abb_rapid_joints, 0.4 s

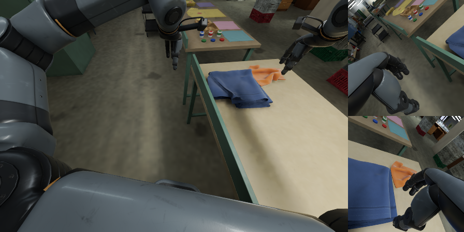R joints 110 89 -104 88 -92 63 -137, 623 -353 1040, -1 -1 -100, 94 -34 -1, 60, tips 17 8 123, 27 85 125, 6 85 124, -16 85 121. L joints 88 61 -60 99 -111 88 -117, 578 86 1045, 0 0 -100, -99 -13 0, 60, tips 17 -8 124, 27 -85 124, 6 -85 125, -16 -85 121. Torso joints 561. Base. Head 10 55. Camera 122 12 1305, 56 10 -82, 17 -99 0
T_ROB_R: MoveAbsJ [110.4,88.9,-103.5,88.0,-91.5,63.0,-137.4], vmax, fine, tool0;
T_ROB_R: g_MoveTo 60.2;
T_ROB_R: Set_thumb [17.0,8.2,123.5];
T_ROB_R: Set_index [27.0,85.0,124.7];
T_ROB_R: Set_middle [5.6,85.0,124.2];
T_ROB_R: Set_ring [-16.0,85.3,121.2];
T_ROB_L: MoveAbsJ [87.8,61.4,-59.8,99.3,-110.7,87.8,-116.7], vmax, fine, tool0;
T_ROB_L: g_MoveTo 60.1;
T_ROB_L: Set_thumb [17.0,-8.4,123.7];
T_ROB_L: Set_index [27.0,-84.9,124.3];
T_ROB_L: Set_middle [5.6,-85.0,124.6];
T_ROB_L: Set_ring [-16.0,-84.9,120.9];
Set_torso [560.9];
Set_base [0.0,0.0,0.0];
Set_head [9.9,55.0];

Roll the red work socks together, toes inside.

T_ROB_R: MoveAbsJ [110.6,89.0,-103.5,88.2,-91.6,63.1,-137.3], vmax, fine, tool0;
T_ROB_R: g_MoveTo 60.1;
T_ROB_R: Set_thumb [16.9,8.3,123.5];
T_ROB_R: Set_index [26.9,85.4,124.9];
T_ROB_R: Set_middle [5.6,84.4,124.3];
T_ROB_R: Set_ring [-16.3,85.6,121.3];
T_ROB_L: MoveAbsJ [87.8,61.5,-59.7,99.5,-110.7,87.8,-116.6], vmax, fine, tool0;
T_ROB_L: Set_thumb [16.8,-7.5,123.5];
T_ROB_L: Set_index [26.9,-85.5,124.1];
T_ROB_L: Set_middle [5.6,-85.0,124.2];
T_ROB_L: Set_ring [-16.3,-85.4,121.1];
Set_base [-119.8,-1.4,1.2];
